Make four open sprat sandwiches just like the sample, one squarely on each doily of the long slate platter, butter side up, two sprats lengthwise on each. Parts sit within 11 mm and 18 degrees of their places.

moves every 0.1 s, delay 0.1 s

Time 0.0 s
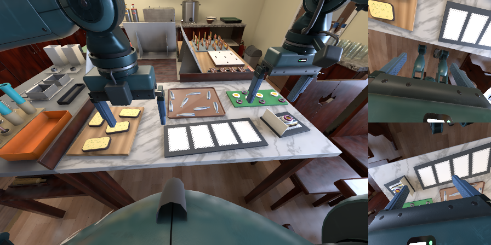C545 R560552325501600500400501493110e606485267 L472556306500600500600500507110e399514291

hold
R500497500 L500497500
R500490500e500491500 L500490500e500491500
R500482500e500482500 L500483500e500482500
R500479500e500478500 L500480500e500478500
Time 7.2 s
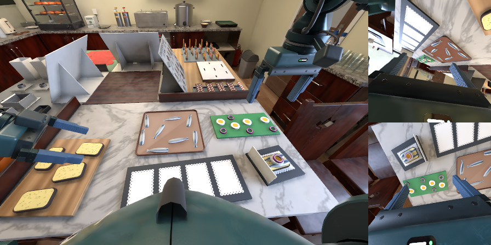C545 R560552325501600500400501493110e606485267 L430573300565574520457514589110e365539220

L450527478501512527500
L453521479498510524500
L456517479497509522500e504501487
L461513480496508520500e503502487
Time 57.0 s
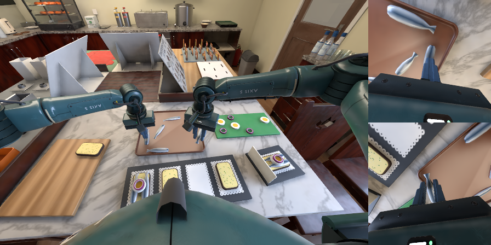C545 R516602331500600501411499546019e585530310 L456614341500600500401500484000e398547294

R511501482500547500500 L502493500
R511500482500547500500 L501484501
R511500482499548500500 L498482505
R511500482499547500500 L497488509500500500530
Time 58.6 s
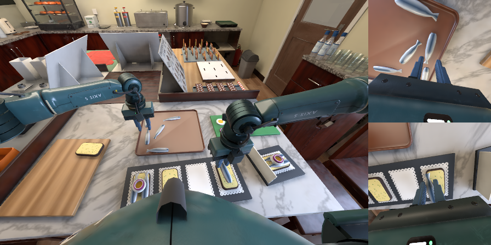C545 R533602303500600500598500518019e604528298 L455608347500600500401500484030e400544296

R500500499500503499500
R500500500
hold
hold
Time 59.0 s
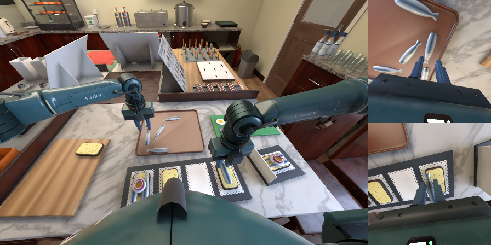C545 R533602302500600500599500514019e604528298 L455608347500600500401500484030e400544296

hold
R500509498500501501500 L502509500500501500504
R500517497500502501500 L504517500
R500518498500502500500 L503518500
R499513499 L502513500
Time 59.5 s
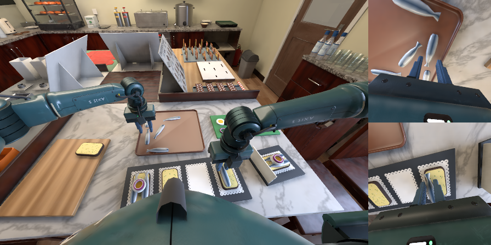C545 R533607302500600500599500512019e604531299 L456613347500600500401500485034e401547296

R499508499 L500508500
R500505500500500500510 L500505500500501500482
R500502500500500500506
hold
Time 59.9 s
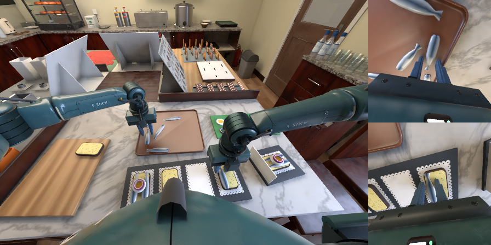C545 R533610302500600500599500511028e603532300 L457616347500600500401500486022e402548297

hold
R500498500 L500498500
R500490500 L500490500e499493500
R501482501 L501481500500500500495e499488501
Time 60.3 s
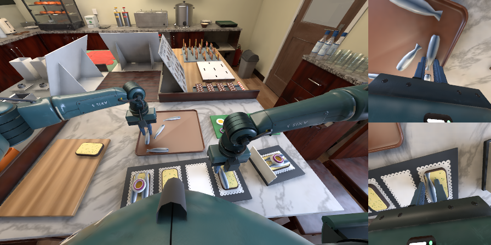C545 R533609302500600500599500511025e603532300 L457615347500600500401500486020e402548297

R507478506 L506474496e499486501
R514478513500500500531 L514472490
R524479524500501500500 L526477484
R533483532 L536486478
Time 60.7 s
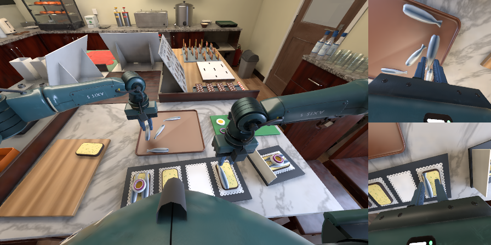C545 R537600305500600500599500511031e607528296 L461604344500600500401500486020e402543297

R539490539500501500500 L543494474
R542496541e518500479 L545498473
R543500541500501499500 L546500472
R544502542 L547500471
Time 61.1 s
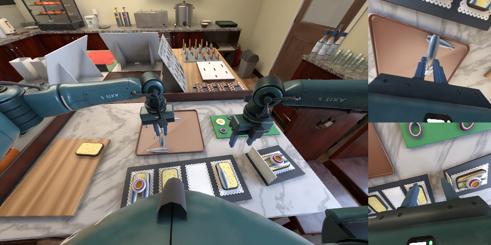C545 R554596322499600500599501510056e617527286 L479602333500600501401500486019e409541301

R544509542 L547500471
R543514542501501499500 L546501471499500499500
R543511542 L546501472
R543505542 L547501472
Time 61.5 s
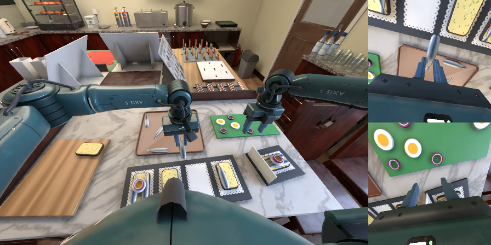C545 R572600339500600500600500509056e619530283 L499602321500600500401500486019e423542306

R543505542500501500500e492502511 L547501471
R542507542e488501515 L546503472
R539509539501501499500 L542504474500500500500
R534509534501501499500 L537503478
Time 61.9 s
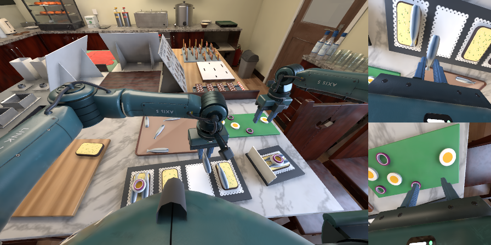C545 R591602357499600499600501508056e616531288 L519603309500600500401500486019e441544308

R526506527 L529502482
R518503519 L520501487
R510502511 L512500493
R504501506 L506500496
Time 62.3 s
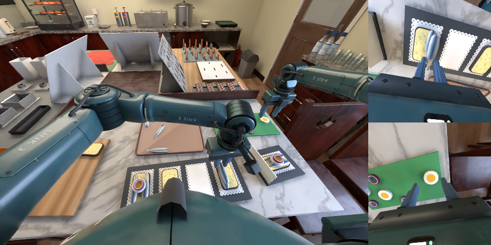C545 R602604367499600500600501507056e610534294 L531603302500600501401500486019e456545307

R501501503 L502500498499500500500
R500500502 L501500499
hold
hold
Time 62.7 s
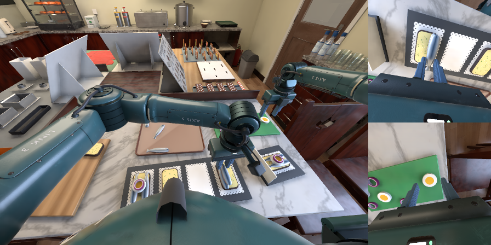C545 R603604368500600500600500507056e609535295 L531603301500600500401500486019e456545307

R500500500
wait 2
R500500499 L508500501500501500500
R500502498 L516502502500502500500
R500509497 L520509502500502500500
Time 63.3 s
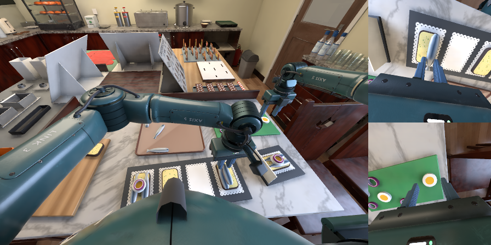C545 R603604368500600500600500507056e609535295 L534603302500600499401500487019e458545307

R500517497 L518517503501502500500
R499518499 L512518502
R500514500 L504515501
R500508500 L500509500500500499500
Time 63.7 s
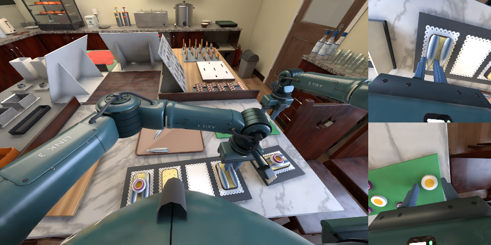C545 R602611367500600500600500507056e609537295 L540610302500600500401500489019e465548304

R500504500500500500482 L500504500500500499510
R500502500 L500501500500500500504
hold
hold
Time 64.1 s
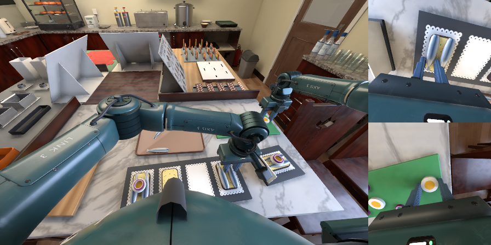C545 R603612367500600500600500507041e609538295 L540612303500600500401500489023e465549304

R500498500 L500499500
R500490500500500500496 L500490500
R499481499 L499481501500499500500
R493474493 L493477507500495500500
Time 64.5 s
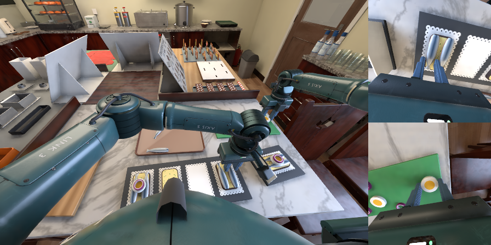C545 R603609367500600500600500507040e609537295 L540609302500600500401500489023e465548304

R485473484 L486480516500489500511
R475481473 L476488528500481500500
R466491463 L467495537499474500500
R458498455 L460499544499468500500
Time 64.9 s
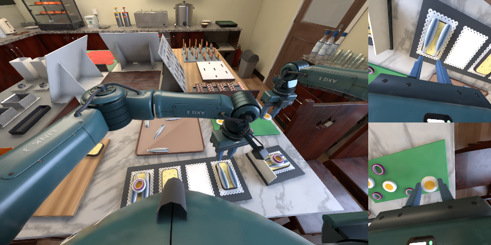C545 R594600358500600501600500507040e614532289 L532602311500600500405500468034e459544307

R455498451e513494482 L457500548500466500500
R454493450e510493485 L457500549500465500500
R453488450e506493490 L457500550500465500500
R454491450 L457501549500466500500
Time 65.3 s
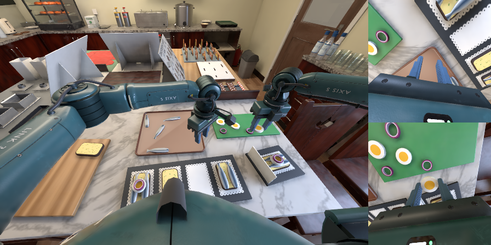C545 R575598338500600501600499507040e621530281 L514602332501600500433500426034e443544308

R454497450 L456501550500465500500
R454500450 L456504549500465500500
R453501450499500501500 L456508549499465500500
R456507453e484496521 L460512545500468500500
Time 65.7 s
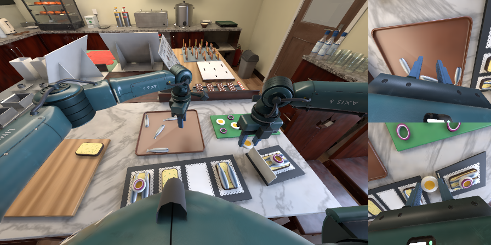C545 R555596317501600501600499507040e620528282 L494603353501600500479500402034e434544308

R461513459e480498525 L465513540500472501500
R470511467499500501500e481499522 L473510531500478501500
R479504477 L482506522500485500500
R487500486 L490502513501491500500
